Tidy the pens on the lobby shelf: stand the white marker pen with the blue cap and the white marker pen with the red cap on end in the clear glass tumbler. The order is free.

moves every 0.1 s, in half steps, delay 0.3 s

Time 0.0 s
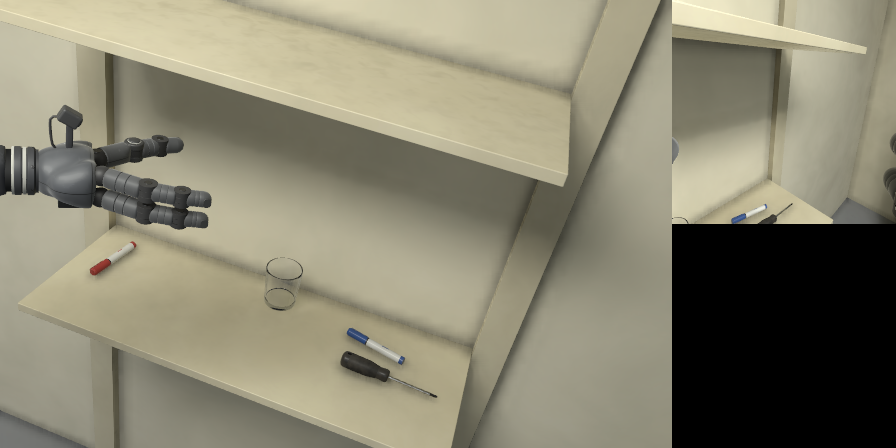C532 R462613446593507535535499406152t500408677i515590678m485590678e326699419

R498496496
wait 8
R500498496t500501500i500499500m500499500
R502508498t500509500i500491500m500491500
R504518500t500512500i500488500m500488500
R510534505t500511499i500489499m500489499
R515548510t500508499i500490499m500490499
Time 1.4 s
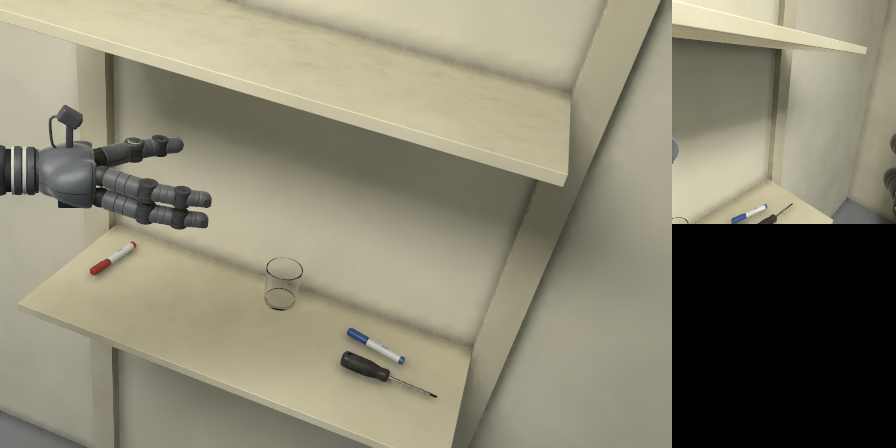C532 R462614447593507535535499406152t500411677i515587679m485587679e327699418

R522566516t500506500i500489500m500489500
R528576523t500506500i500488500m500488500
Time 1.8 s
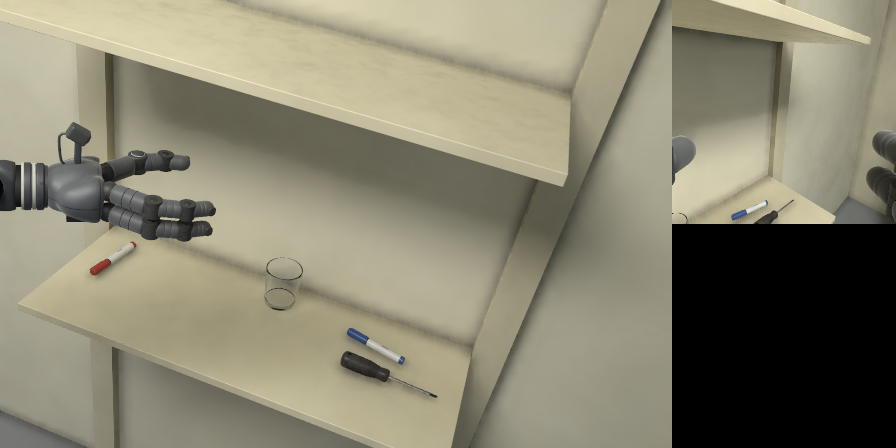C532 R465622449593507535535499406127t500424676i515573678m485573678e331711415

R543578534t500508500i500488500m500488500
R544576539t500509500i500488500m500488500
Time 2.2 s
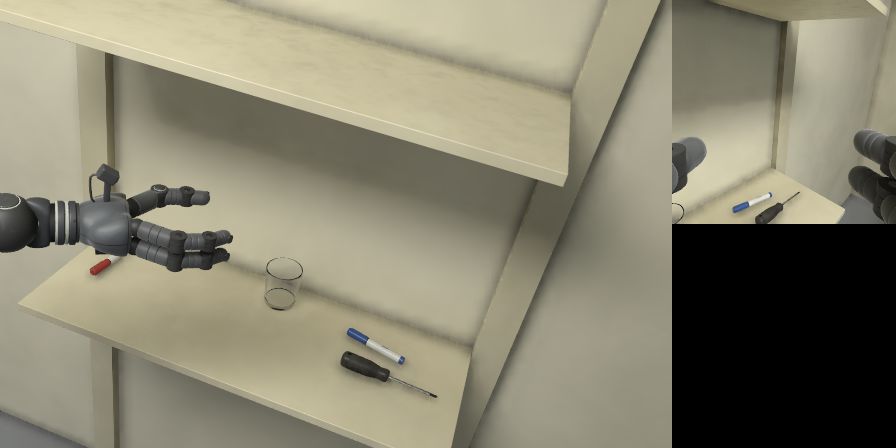C532 R474642457594507535535499406101t500433677i515556678m485556678e341728408

R552566545488500501500t500510500i500487485m500487485e557538494
R552562545478498504500t500510500i500490486m500490486e551516511
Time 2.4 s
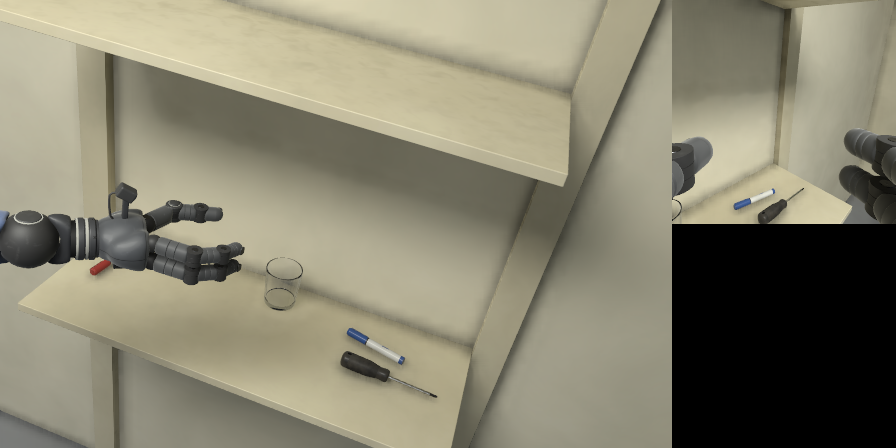C532 R478648461594507535535499406091t500437677i515551678m485551678e346735405

R550556545465496505500t500511496i500496493m500496493
R548552541453496505500t500512489i500498496m500498496
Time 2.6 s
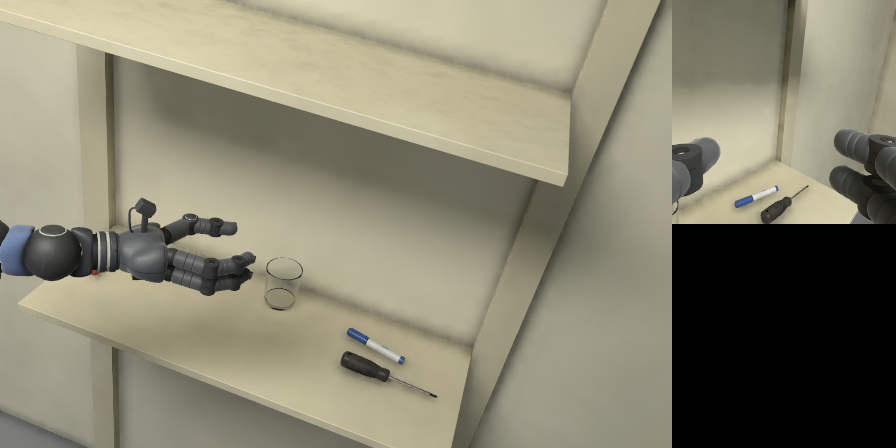C532 R485658467594508534534495406072t500444677i515539669m485539669e352740404

R546544539447494509500t500512484
R542540538443492510500t500509491
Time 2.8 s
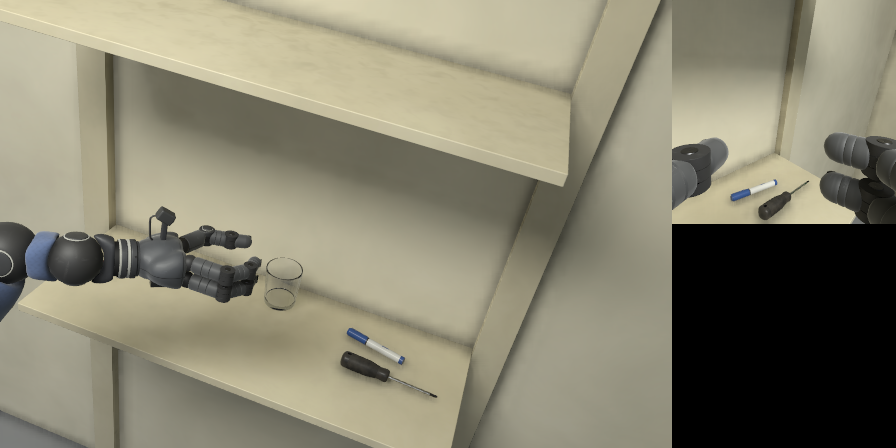C532 R490663471593512533535488407063t500449677i515535662m485535662e357739406

R543536536443490510500t500503502i500497499m500497499
R543536534443488510500t500499501i500500501m500500501e503416569
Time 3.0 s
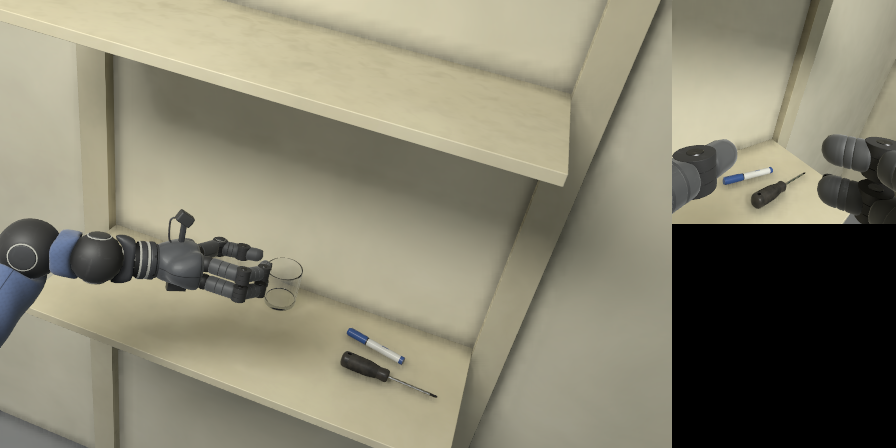C532 R496671477592522531537468413051t500460666i515534660m485534660e360735412

R543534534442484512500t500501495i500500501m500500501e503410569
R539532536444482513500t500502497i500499500m500499500e508404565
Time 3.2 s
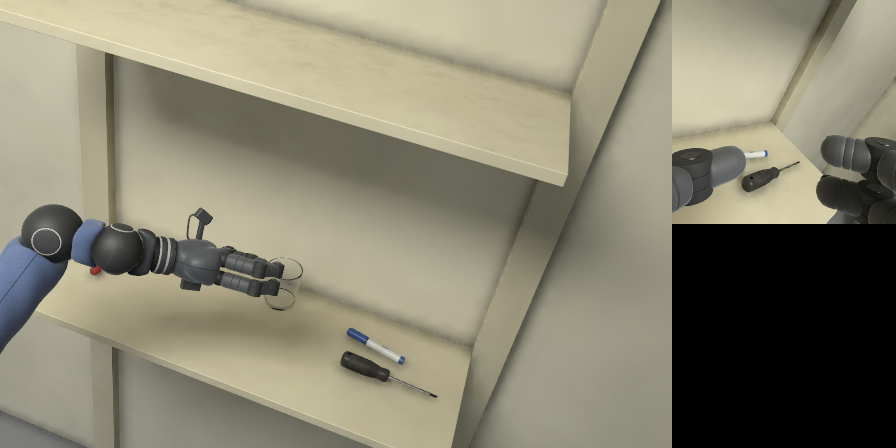C532 R500674480591529529540455420047t500464663i515533660m485533660e363729419

R543532534446480513500t500500497i500501500m500501500e512400563
R541532534448478515500t500501498e508388563
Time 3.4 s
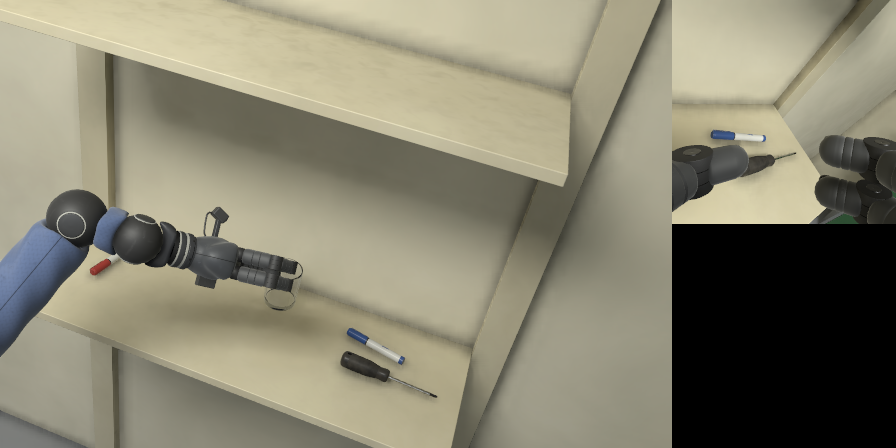C532 R505679484589539526545441433047t500463665i515533660m485533660e363720426

R541532532448476515500i500501500m500501500e516384560
R541530532450474515500e522370558
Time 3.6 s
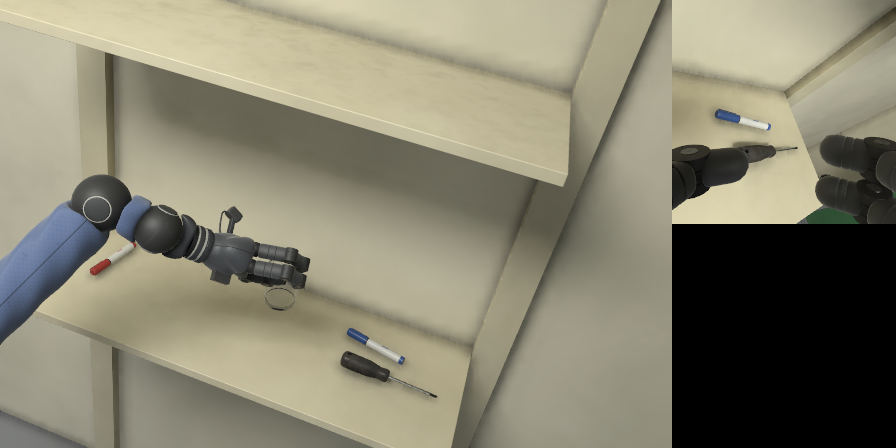C532 R510683488585548522552431450045t500465661i515533660m485533660e364709432

R541530530450470517500t500500499e533372554
R539528530450468519500e547374549
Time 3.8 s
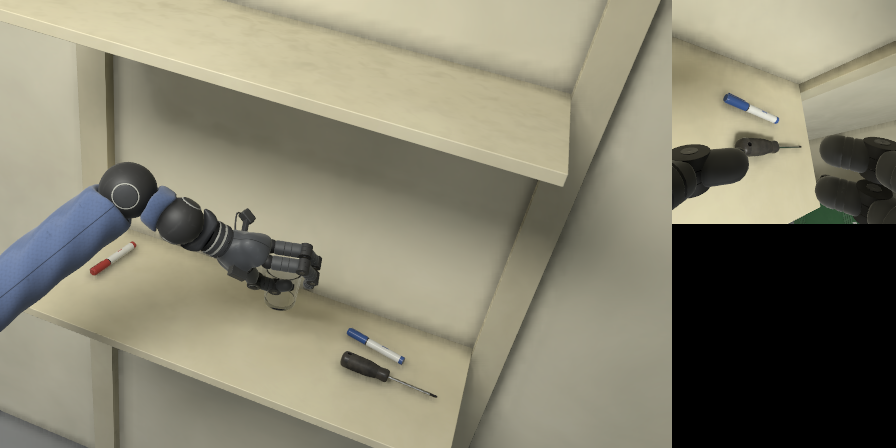C532 R514688492581556519559426469046t500465660i515533660m485533660e365697439

R539528528452466519500e564386543
R539528528456464520500e575394536
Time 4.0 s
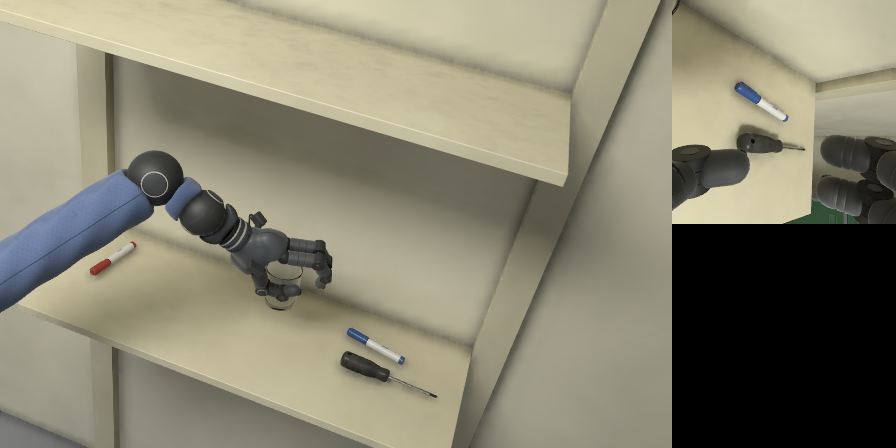C532 R520693497574566514567426495045t500465659i515533660m485533660e368683444

R538528526458462522500e583390530
R536526524457460524500e592374525
